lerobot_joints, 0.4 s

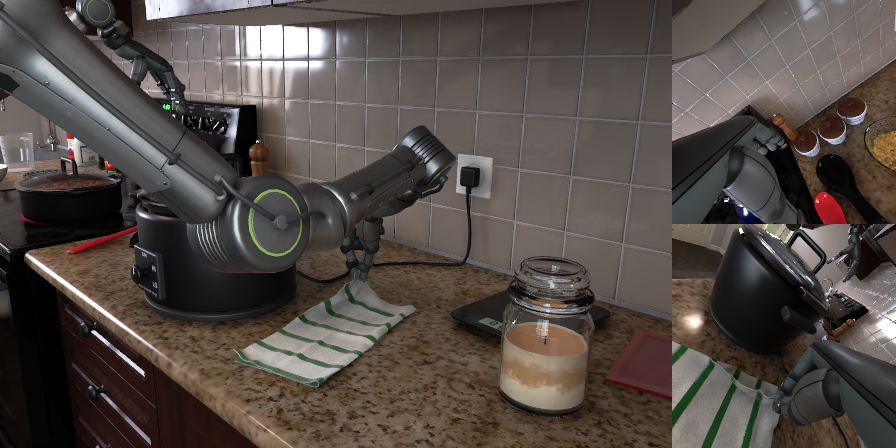R joints 40 13 64 56 -91 -83, 713 -170 65, 10 9 -99, -3 100 9, 0, tips 18 46 149, 20 62 150, 8 54 75, -12 51 67, -26 49 61. L joints 34 52 99 48 -91 16, 689 496 307, 0 0 -100, -100 0 0, 114, tips 18 13 147, 25 -124 148, 5 -124 149, -15 -125 145, -33 -123 122. Torso joints 928. Camera 37 -846 403, 66 71 -26, 73 -68 0
{"right_j1.pos": 39.7, "right_j2.pos": 13.2, "right_j3.pos": 63.6, "right_j4.pos": 55.8, "right_j5.pos": -91.3, "right_j6.pos": -82.8, "right_grip.pos": 0, "right_thumb_x.pos": 18.0, "right_thumb_y.pos": 46.1, "right_thumb_z.pos": 148.8, "right_index_x.pos": 19.8, "right_index_y.pos": 62.1, "right_index_z.pos": 149.8, "right_middle_x.pos": 7.6, "right_middle_y.pos": 53.5, "right_middle_z.pos": 74.6, "right_ring_x.pos": -11.8, "right_ring_y.pos": 51.1, "right_ring_z.pos": 66.7, "right_little_x.pos": -26.0, "right_little_y.pos": 49.5, "right_little_z.pos": 60.7, "left_j1.pos": 33.6, "left_j2.pos": 51.8, "left_j3.pos": 98.6, "left_j4.pos": 48.1, "left_j5.pos": -91.1, "left_j6.pos": 15.8, "left_grip.pos": 100, "left_thumb_x.pos": 17.9, "left_thumb_y.pos": 12.6, "left_thumb_z.pos": 147.0, "left_index_x.pos": 25.1, "left_index_y.pos": -124.1, "left_index_z.pos": 148.4, "left_middle_x.pos": 4.8, "left_middle_y.pos": -124.5, "left_middle_z.pos": 149.1, "left_ring_x.pos": -14.9, "left_ring_y.pos": -125.3, "left_ring_z.pos": 144.7, "left_little_x.pos": -33.4, "left_little_y.pos": -123.0, "left_little_z.pos": 122.4, "t1.pos": 927.8}

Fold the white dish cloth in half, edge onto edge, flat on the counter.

{"right_j1.pos": 40.6, "right_j2.pos": 10.7, "right_j3.pos": 62.9, "right_j4.pos": 48.5, "right_j5.pos": -91.0, "right_j6.pos": -74.9, "right_grip.pos": 0, "right_thumb_x.pos": 19.8, "right_thumb_y.pos": 66.0, "right_thumb_z.pos": 141.8, "right_index_x.pos": 22.8, "right_index_y.pos": 44.5, "right_index_z.pos": 143.2, "right_middle_x.pos": 7.6, "right_middle_y.pos": 52.9, "right_middle_z.pos": 74.9, "right_ring_x.pos": -11.9, "right_ring_y.pos": 50.6, "right_ring_z.pos": 66.8, "right_little_x.pos": -25.1, "right_little_y.pos": 48.6, "right_little_z.pos": 61.3, "left_j1.pos": 33.6, "left_j2.pos": 51.8, "left_j3.pos": 98.5, "left_j4.pos": 48.1, "left_j5.pos": -91.0, "left_j6.pos": 15.8, "left_grip.pos": 100, "left_thumb_x.pos": 17.9, "left_thumb_y.pos": 12.6, "left_thumb_z.pos": 147.0, "left_index_x.pos": 25.1, "left_index_y.pos": -124.1, "left_index_z.pos": 148.4, "left_middle_x.pos": 4.8, "left_middle_y.pos": -124.5, "left_middle_z.pos": 149.1, "left_ring_x.pos": -14.9, "left_ring_y.pos": -125.3, "left_ring_z.pos": 144.7, "left_little_x.pos": -33.4, "left_little_y.pos": -123.0, "left_little_z.pos": 122.4, "t1.pos": 927.8}
